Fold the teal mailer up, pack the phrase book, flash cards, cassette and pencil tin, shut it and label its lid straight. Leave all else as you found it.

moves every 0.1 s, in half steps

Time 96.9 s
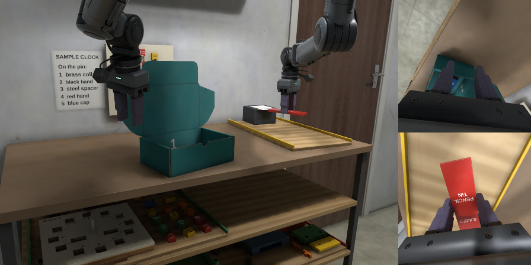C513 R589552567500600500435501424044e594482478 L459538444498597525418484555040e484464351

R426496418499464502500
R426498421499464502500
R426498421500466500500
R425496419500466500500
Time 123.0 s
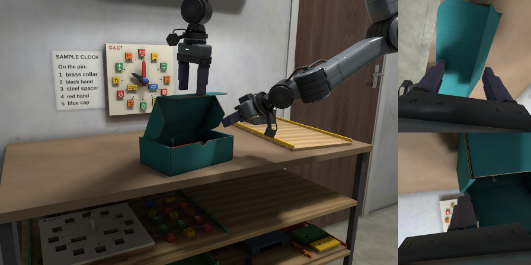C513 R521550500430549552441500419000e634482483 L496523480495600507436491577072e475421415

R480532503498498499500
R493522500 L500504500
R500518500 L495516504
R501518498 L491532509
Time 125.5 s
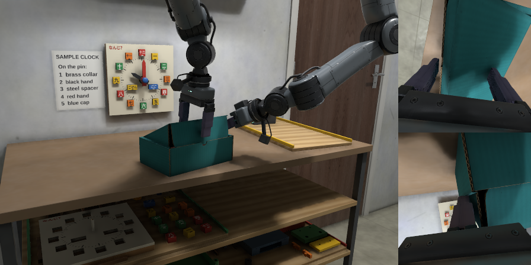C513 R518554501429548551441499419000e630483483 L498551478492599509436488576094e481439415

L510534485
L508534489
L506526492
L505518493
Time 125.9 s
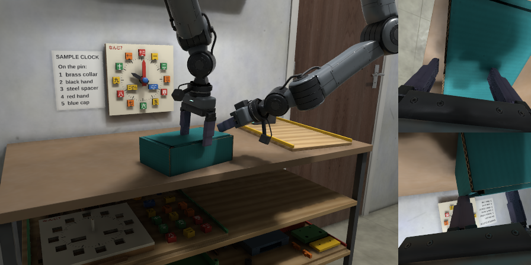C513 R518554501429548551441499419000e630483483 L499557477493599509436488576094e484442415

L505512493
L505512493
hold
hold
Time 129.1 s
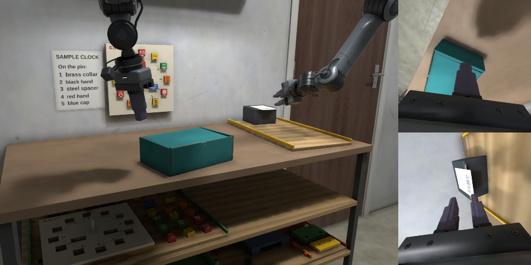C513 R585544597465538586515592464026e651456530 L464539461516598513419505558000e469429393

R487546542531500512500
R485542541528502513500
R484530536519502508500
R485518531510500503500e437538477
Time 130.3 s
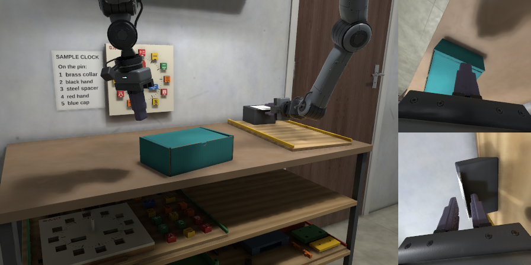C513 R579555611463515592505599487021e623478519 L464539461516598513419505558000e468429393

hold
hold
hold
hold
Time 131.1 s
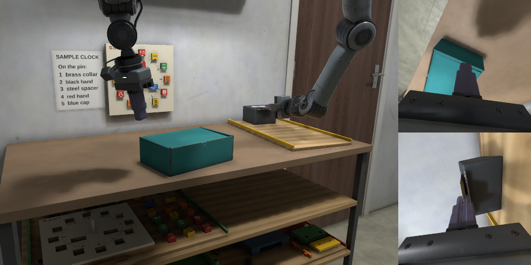C513 R580552610463514592505599487000e628476520 L463539461516598513419505558000e468429393

R517454458492500497500
R523442447488500496500
R524438431485498494500
R508442417484492491500
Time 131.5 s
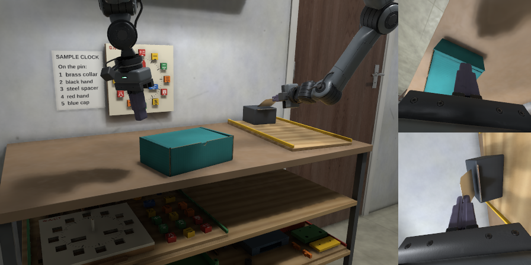C513 R585540598464524590509597478000e650462524 L464539461516598513419505558000e468429393

R487452412487484491500
R461468413491474491500
R442482419495466494500
R430492426497464493500
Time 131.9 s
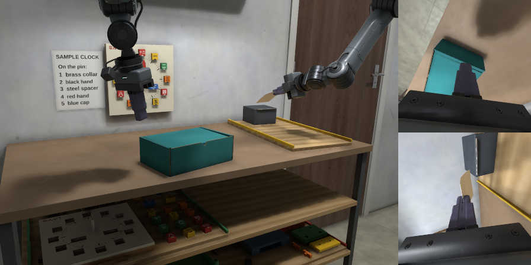C513 R578532579451534580521594473000e657451529 L464539461516598513419505558000e468429393

R428498429497464493500e489492522
R427500431497462493500e485492524
R428500432500462493500e487494522
R430500430497462493500
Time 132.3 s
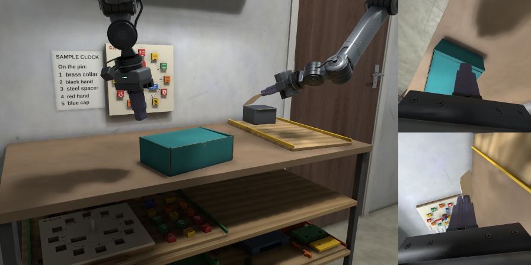C513 R562532564433538564533592479000e655449533 L464539461516598513419505558000e468429393

R429500427497464493500
R430500430499464492500
R431502428497464493500
R432498430497462493500
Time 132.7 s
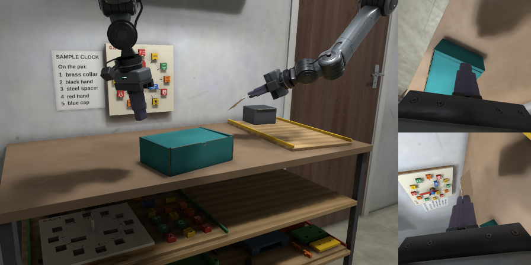C513 R547532548421543543542590488000e651449537 L464539461516598513419505558000e468429392

R433500428497462493500
R434500431497464493500
R435500429499464492500
R435498429499462492500
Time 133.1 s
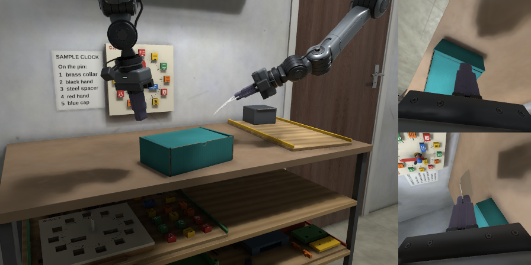C513 R532532532415548519549587500000e645451541 L464539461516598513419505558000e468429392

R436500427496462492500
R435500429496464492500
R436500427499464492500
R438500429499464492500
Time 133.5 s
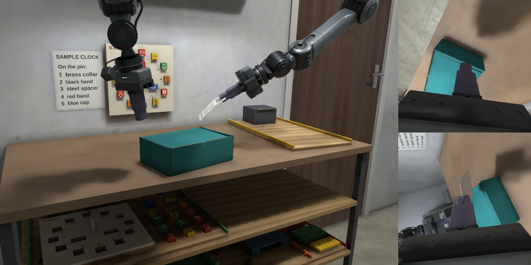C513 R518532516416553495552584513000e637455543 L464539461516598513419505558000e468429392

R438500429497464490500
R438500429496464492500
R438498429497464493500
R440500430499462492500
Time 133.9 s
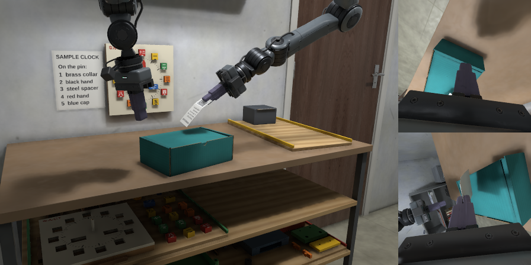C513 R504532500423558472552581526000e623461544 L464539461516598513419505558000e468429392

R440498430499462492500
R441498431497464490500
R446500434497466493500
R467500460498478496500
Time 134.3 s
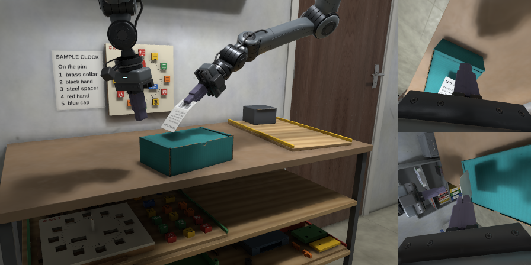C513 R491532485437561452548579538000e603467542 L464539461516598513419505558000e468429392

hold
R504500501
R502500501
R499502502
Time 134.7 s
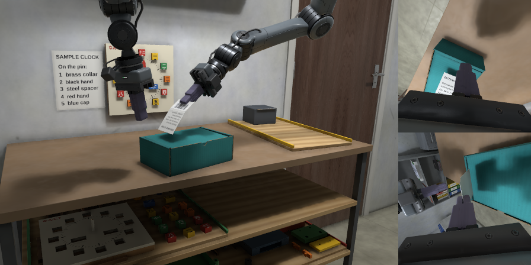C513 R490532483440562449547579540000e601467542 L464539461516598513419505558000e468429392

R510514507
R522528513500498500500
R526536516
R522536518 L504502505
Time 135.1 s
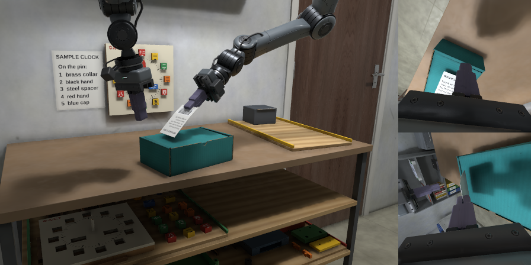C513 R494537486440562449547579540000e603467542 L464539461516598513419505558000e468429392

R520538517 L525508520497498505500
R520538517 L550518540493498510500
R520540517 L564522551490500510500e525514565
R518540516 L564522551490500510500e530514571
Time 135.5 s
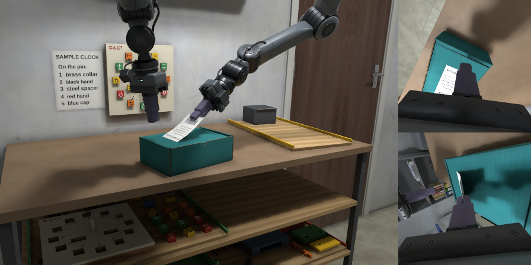C513 R498546490440562449547579540000e605468541 L473542468511599509418504557000e472432401

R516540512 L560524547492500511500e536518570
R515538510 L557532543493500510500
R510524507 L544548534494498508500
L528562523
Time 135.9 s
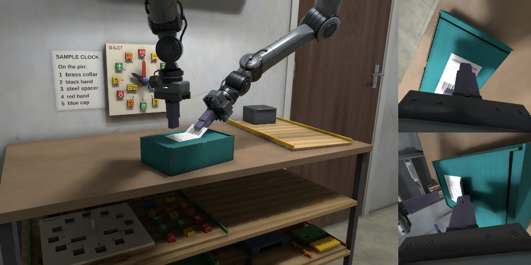C513 R501553492440561449546579540000e605469539 L485550478503600503418501557000e481437415

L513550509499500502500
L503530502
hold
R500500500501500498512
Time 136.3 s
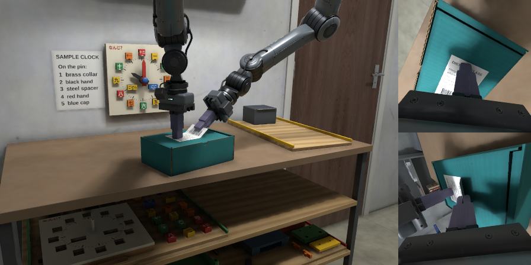C513 R501553492440561449546579541000e605469539 L486557479503600502418501557000e486442419

hold
R500498500498500499500
hold
hold
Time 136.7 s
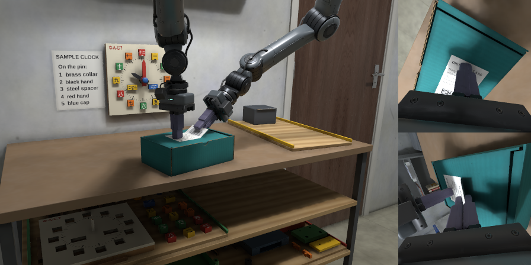C513 R501553492440562449546579541012e605469539 L486557479502600502418501557000e486442419

R502500501
R503498502
R515486513
R529472525500500500540
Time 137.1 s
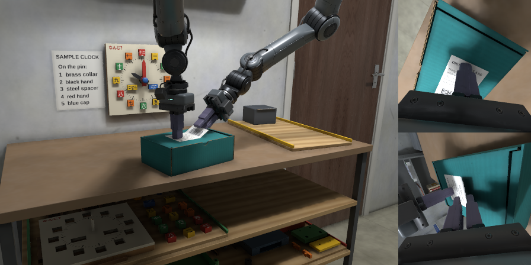C513 R502552493440562449547579540012e606468540 L486557479502600502418501557000e486442419

R540458536500500500540
R548450539500500500534
R558442549 L503498502
R560440550 L510490507
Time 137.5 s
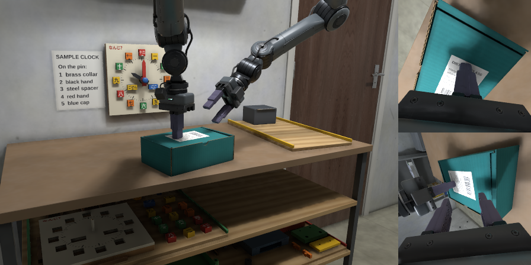C513 R513541502440562450547578541052e617458549 L486557479502600502418501557000e486442419

R538462532 L529490525
R511488508 L542496535
L533508526
L515516513
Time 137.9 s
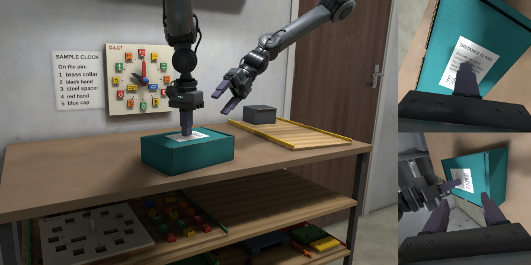C513 R518536506440562449547578540060e622452552 L493556485503600502418501557000e490443423

L504512505
L503506502
L507498505
L512490511
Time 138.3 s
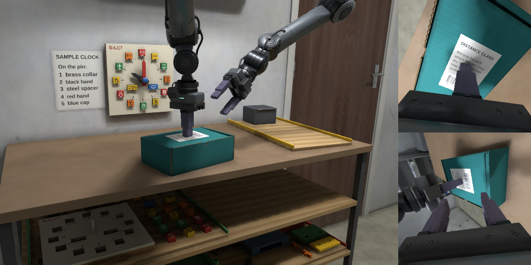C513 R517536506440562449547579540060e622452552 L494556485502600502418501557000e491443424

L527490524
L538498532
L533510526
L515516510
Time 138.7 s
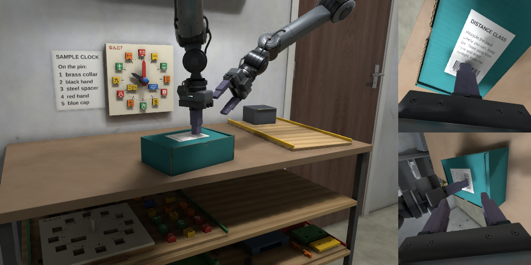C513 R518536506440562449547578541060e622452552 L501556491503600503418501557000e496444429

L502512501
hold
L500508500
hold
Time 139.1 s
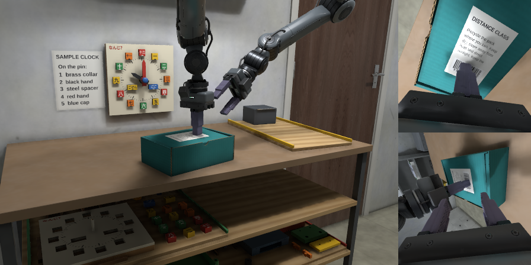C513 R517536506440562449547579540060e622452552 L501557491502600502418501557000e497444430

hold
L491472491501500498540
L480440480502500497540e435458464
L456436461506500495540
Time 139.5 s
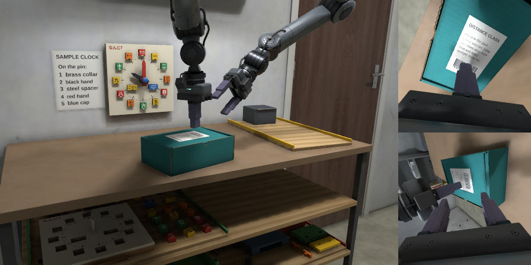C513 R518536506440562449547579540060e622452552 L498549489504600503418501557000e491440426

L443454445506500492540
L439464437507500490540
L441464438507500490540
L438464439507500490540
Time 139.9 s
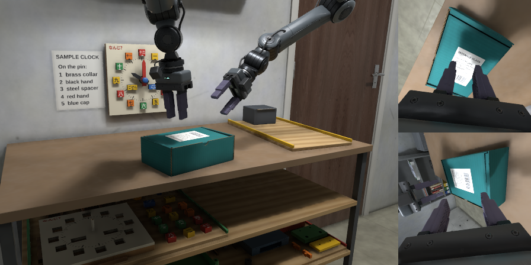C513 R517536506440562449547579540060e622452552 L485540475510599509418504557041e475434408

L443468442507500493527e460470425
R500500500 L464480464505500496500
hold
hold
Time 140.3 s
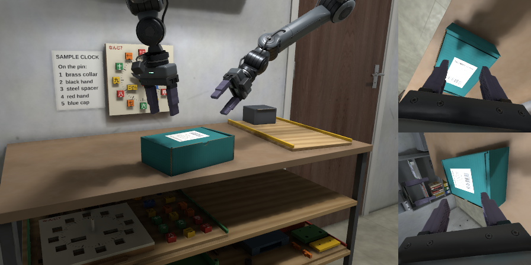C513 R518536506440562449547579540060e622452552 L478537469513598512418504557060e470429397

hold
L498500499
hold
hold
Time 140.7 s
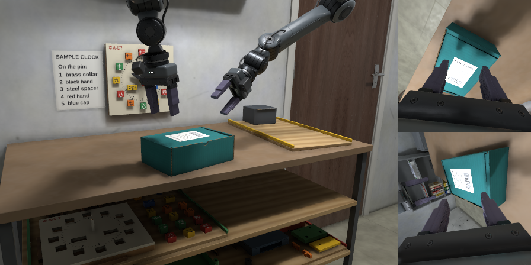C513 R517536506440562449547579540060e622452552 L478537469513598512418504557060e470429398

hold
hold
hold
hold
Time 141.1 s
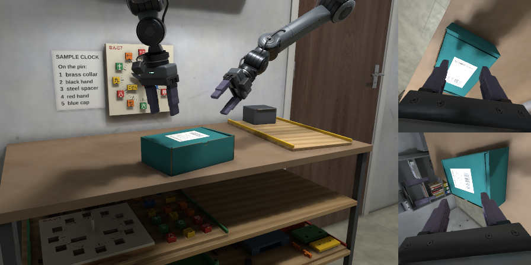C513 R517536506440562449547579540060e622452552 L478537469513599512418504557060e470429398

hold
hold
hold
hold
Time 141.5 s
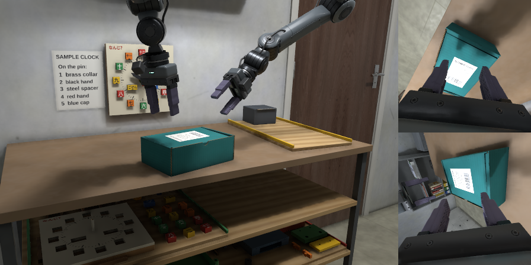C513 R517536506440562449547579540060e622452552 L478537469513599512418504557060e470429398

done
